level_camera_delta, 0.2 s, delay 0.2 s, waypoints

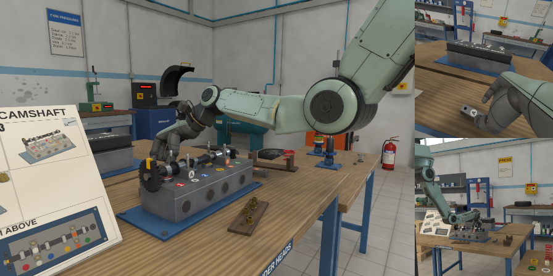R -145 220 748, -30 90 -30, -71 0 71, 19, tips 19 29 149, 20 83 150, 8 52 89, -14 48 80. Camera 1138, 0 17 99, 100 1 0

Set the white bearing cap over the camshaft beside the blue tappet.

R499504498500500500501t500500500i500500500m500500500r500501500
